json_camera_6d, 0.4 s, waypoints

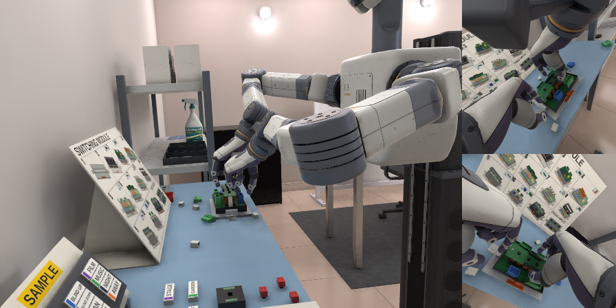R -11 85 1043, 5 98 17, -99 7 -11, 28, tips 15 17 124, 15 77 126, 6 43 74, -10 40 66, -21 39 59. L 33 98 957, 9 90 43, 92 10 -39, 11, tips 15 -28 124, 15 -65 125, 7 -44 74, -10 -40 66, -21 -39 59. Base. Camera 351, -6 -98 -18
{"right": {"position": [-0.011, 0.085, 1.043], "rotation": [0.116, 0.166, -0.979, -0.992, 0.069, -0.106], "gripper": 0.028, "thumb": [0.015, 0.017, 0.124], "index": [0.015, 0.077, 0.126], "middle": [0.006, 0.043, 0.074], "ring": [-0.010, 0.040, 0.066], "little": [-0.021, 0.039, 0.059]}, "left": {"position": [0.033, 0.098, 0.957], "rotation": [0.390, -0.430, 0.814, 0.917, 0.098, -0.388], "gripper": 0.011, "thumb": [0.015, -0.028, 0.124], "index": [0.015, -0.065, 0.125], "middle": [0.007, -0.044, 0.074], "ring": [-0.010, -0.040, 0.066], "little": [-0.021, -0.039, 0.059]}, "base": [0.000, 0.000, 0.000]}

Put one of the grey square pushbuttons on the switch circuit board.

{"right": {"position": [-0.030, 0.038, 1.072], "rotation": [0.186, 0.167, -0.968, -0.981, 0.088, -0.173], "gripper": 0.028, "thumb": [0.015, 0.017, 0.124], "index": [0.015, 0.076, 0.125], "middle": [0.006, 0.043, 0.074], "ring": [-0.010, 0.040, 0.066], "little": [-0.021, 0.039, 0.059]}, "left": {"position": [0.014, 0.080, 0.929], "rotation": [0.160, -0.368, 0.916, 0.984, -0.019, -0.180], "gripper": 0.012, "thumb": [0.015, -0.028, 0.124], "index": [0.015, -0.065, 0.125], "middle": [0.006, -0.044, 0.074], "ring": [-0.010, -0.040, 0.066], "little": [-0.021, -0.039, 0.060]}, "base": [0.000, 0.000, 0.000]}
